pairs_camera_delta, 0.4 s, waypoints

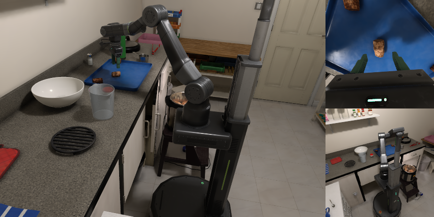R -307 -289 1588, -6 86 50, -52 -46 72, 67. Base. Camera 1640, 6 -86 -50

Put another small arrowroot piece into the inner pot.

position x=-4 y=+60 z=+35 | base forward=+0 left=+0 turn_left=+0.0
